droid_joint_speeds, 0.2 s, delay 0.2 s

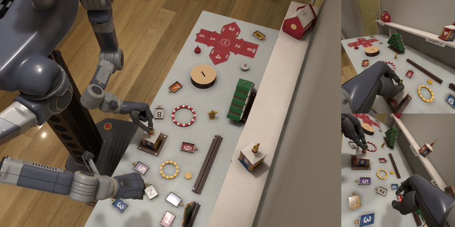R joints 107 100 -115 115 119 -33 -48, 330 -360 153, 0 0 -100, 83 55 0, 8, tips 15 30 124, 16 62 125, 6 44 74, -10 40 66, -21 39 60. L joints -79 12 -2 99 -55 -103 129, 317 -110 120, 52 -42 -74, -63 -77 0, 0, tips 17 -38 125, 16 -52 126, 6 -44 70, -10 -40 62, -21 -39 56. Torso joints 594. Base. Camera 566 -665 1208, -14 49 -86, 98 21 -4

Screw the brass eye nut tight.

[0.00, -0.01, 0.00, -0.01, 0.00, -0.01, -0.01, 0.92, 0.000, 0.000, 0.000, 0.000, 0.000, 0.000, 0.000, 0.000, 0.000, 0.000, 0.000, 0.000, 0.000, 0.000, 0.000, 0.18, -0.40, 0.08, 0.39, 0.36, 0.72, -0.59, 1.00, 0.000, -0.011, -0.004, 0.005, 0.008, -0.005, 0.000, 0.000, -0.005, 0.001, -0.004, -0.007, -0.003, 0.000, -0.007, 0.000, 0.000, 0.000, 0.00]
